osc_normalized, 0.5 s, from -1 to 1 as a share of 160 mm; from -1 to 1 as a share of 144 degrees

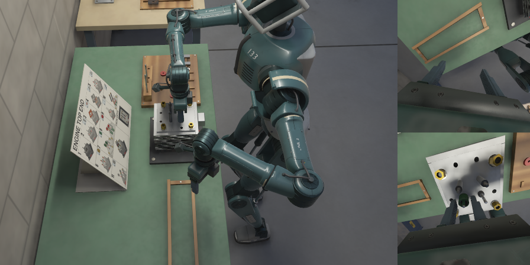R 367 73 161, 0 0 -100, 0 -100 0, 33. L 300 395 212, 0 -1 -100, -66 -75 1, 82. Base. Camera 367 1119 1382, -4 -62 -79, -100 6 1

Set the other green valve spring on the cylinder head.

[0.004, -0.477, 0.255, 0.000, 0.000, 0.000, 0.35, 0.000, 0.000, 0.000, 0.000, 0.000, 0.000, -0.49, 0.000, 0.000, 0.000]
